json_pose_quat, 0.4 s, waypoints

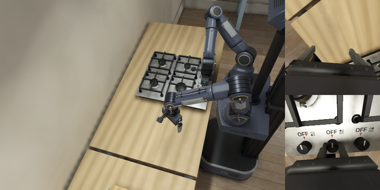R 282 -64 880, 1 -1 -100, 1 -100 1, 34. L 400 359 1022, 0 0 -100, 83 -56 0, 110. Base. Camera 220 990 2180, 28 -54 -80, -94 -32 -12
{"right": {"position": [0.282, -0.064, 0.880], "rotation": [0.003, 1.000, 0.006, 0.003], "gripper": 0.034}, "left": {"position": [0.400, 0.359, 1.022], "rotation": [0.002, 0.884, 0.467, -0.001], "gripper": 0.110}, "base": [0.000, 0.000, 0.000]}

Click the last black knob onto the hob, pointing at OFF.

{"right": {"position": [0.283, -0.065, 0.865], "rotation": [0.002, 1.000, 0.006, 0.003], "gripper": 0.020}, "left": {"position": [0.400, 0.360, 1.022], "rotation": [0.002, 0.888, 0.459, -0.001]}}
